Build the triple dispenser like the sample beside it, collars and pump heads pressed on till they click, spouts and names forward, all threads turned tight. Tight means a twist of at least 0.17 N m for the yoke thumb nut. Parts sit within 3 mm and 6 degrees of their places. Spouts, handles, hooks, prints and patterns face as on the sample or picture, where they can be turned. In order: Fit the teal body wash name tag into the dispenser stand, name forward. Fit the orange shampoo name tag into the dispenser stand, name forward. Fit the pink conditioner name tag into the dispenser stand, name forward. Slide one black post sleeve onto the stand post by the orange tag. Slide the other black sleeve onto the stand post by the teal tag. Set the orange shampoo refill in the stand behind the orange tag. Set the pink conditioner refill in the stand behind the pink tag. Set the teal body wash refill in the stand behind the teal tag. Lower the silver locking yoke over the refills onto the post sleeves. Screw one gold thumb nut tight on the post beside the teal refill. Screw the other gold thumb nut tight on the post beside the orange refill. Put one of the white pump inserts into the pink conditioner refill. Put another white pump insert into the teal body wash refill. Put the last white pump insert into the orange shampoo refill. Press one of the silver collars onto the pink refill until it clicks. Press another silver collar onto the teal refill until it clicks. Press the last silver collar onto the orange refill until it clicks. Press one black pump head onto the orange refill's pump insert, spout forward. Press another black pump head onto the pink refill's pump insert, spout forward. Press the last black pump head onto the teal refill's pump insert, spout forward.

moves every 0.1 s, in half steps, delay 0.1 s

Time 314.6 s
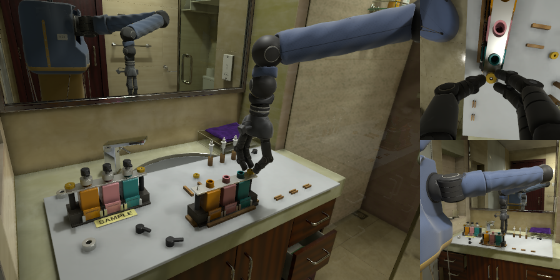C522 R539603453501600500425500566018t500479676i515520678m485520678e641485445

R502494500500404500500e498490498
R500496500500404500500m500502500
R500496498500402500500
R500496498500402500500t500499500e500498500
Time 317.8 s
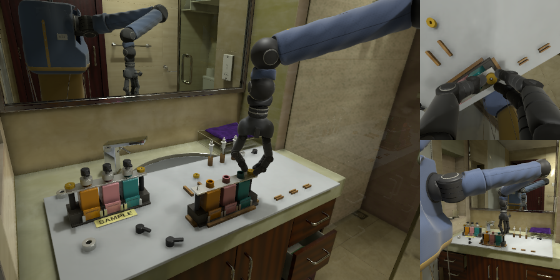C522 R538606453500600501598500482014t500482676i515518678m485518678e637478445

R502500500500590500500m500496499e502514502
R502500500500598500500t500507498
R502500498500598500500i500494498
R504500497500598500500e502516502
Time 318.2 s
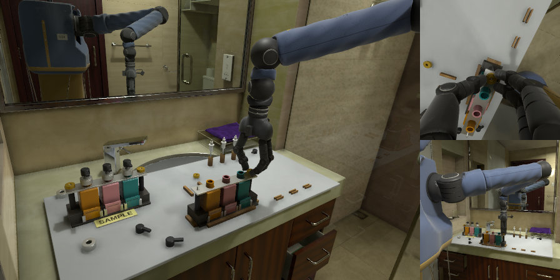C522 R538606454500600501565500424013t500482676i515518678m485517678e639481445

R504500499500598500500m500496498
R504500497498600500500
R504500497498600500500e504514501
R505500497500600498500m500496499
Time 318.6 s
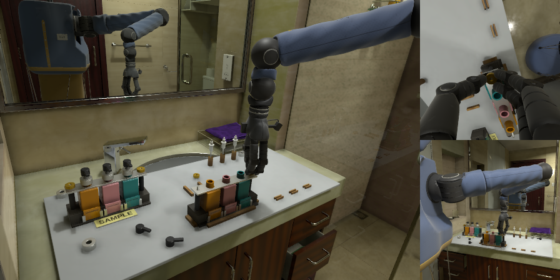C522 R539606454500600500501500400013t500482676i515518677m485517677e640483445

R503500495500600498500
R503500493500598500500e504516501
R503500495500598500500
R503500493500598500500t500505498i500497499m500498499
